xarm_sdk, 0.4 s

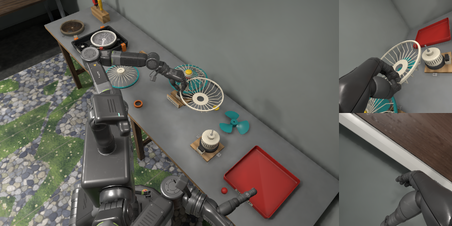R 397 -347 678, 99 3 12, 3 -100 3, 96, tips 15 -12 123, 21 106 124, 4 106 125, -13 107 122, -28 104 102. L 343 434 275, 24 -9 -97, -92 31 -25, 0, tips 16 -43 124, 23 -57 125, 7 -56 125, -10 -43 56, -22 -42 51. Base. Camera 155 -478 1298, 9 59 -80, 99 -13 1
right.set_servo_cartesian([397.5, -346.8, 678.0, 11.5, -82.8, 170.3])
right.set_gripper_position(850)
right.move_thumb(14.9, -12.1, 123.1)
right.move_index(21.1, 105.6, 124.2)
right.move_middle(3.9, 106.3, 125.3)
right.move_ring(-12.5, 106.7, 121.6)
right.move_little(-28.1, 104.4, 102.2)
left.set_servo_cartesian([343.1, 434.4, 275.2, -165.4, -0.3, -109.0])
left.set_gripper_position(0)
left.move_thumb(15.6, -43.1, 123.8)
left.move_index(23.0, -56.9, 125.4)
left.move_middle(6.8, -56.0, 125.4)
left.move_ring(-9.8, -43.0, 56.0)
left.move_little(-21.8, -42.0, 50.7)
base.move(0.0, 0.0, 0.0)

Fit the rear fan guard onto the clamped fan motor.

right.move_thumb(14.9, -12.0, 123.1)
left.set_servo_cartesian([379.0, 338.9, 252.5, -163.8, -0.3, -119.7])
left.move_thumb(22.4, -85.3, 95.7)
left.move_index(18.7, -32.4, 113.2)
left.move_middle(3.8, -31.3, 109.4)
left.move_ring(-9.9, -43.3, 55.9)
left.move_little(-21.1, -41.2, 51.4)
base.move(0.0, 0.1, 0.0)
